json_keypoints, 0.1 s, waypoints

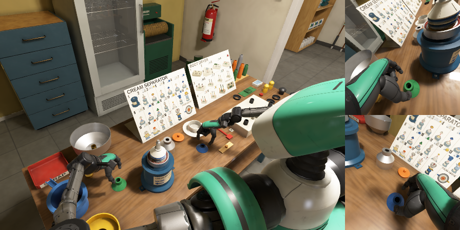R 549 -71 794, -15 22 -96, 82 57 0, 32, tips 15 14 124, 15 78 126, 6 43 74, -10 40 66, -22 39 59. L 478 391 817, -13 -22 -97, -86 50 0, 37, tips 15 -11 125, 15 -82 125, 6 -43 74, -10 -40 66, -21 -39 59. Camera -80 401 1586, 70 -31 -64, -36 -93 6
{"right": {"points": [567.1, -96.7, 909.4, 527.7, -85.6, 793.7, 570.2, -55.9, 793.7], "thumb": [15.0, 14.1, 124.3], "index": [14.6, 78.5, 125.6], "middle": [6.4, 43.4, 73.9], "ring": [-9.9, 40.5, 66.2], "little": [-21.9, 39.2, 59.1]}, "left": {"points": [493.3, 418.0, 932.7, 453.3, 405.6, 816.7, 502.2, 377.2, 816.7], "thumb": [14.9, -11.3, 124.7], "index": [14.9, -82.3, 125.3], "middle": [6.4, -43.5, 74.0], "ring": [-9.8, -40.2, 65.6], "little": [-21.2, -39.1, 59.3]}}

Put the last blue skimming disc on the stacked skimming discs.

{"right": {"points": [567.3, -96.8, 893.0, 532.9, -82.2, 777.2, 565.4, -59.2, 777.3], "thumb": [15.0, 23.2, 124.3], "index": [14.6, 69.7, 125.5], "middle": [6.4, 43.5, 74.0], "ring": [-10.0, 40.1, 65.5], "little": [-21.4, 40.2, 58.0]}, "left": {"points": [493.8, 418.4, 932.7, 453.9, 405.0, 817.0, 502.0, 377.6, 816.8], "thumb": [14.9, -12.1, 124.7], "index": [15.4, -82.6, 125.3], "middle": [6.4, -43.5, 74.2], "ring": [-9.9, -40.2, 65.2], "little": [-21.7, -39.0, 59.2]}}
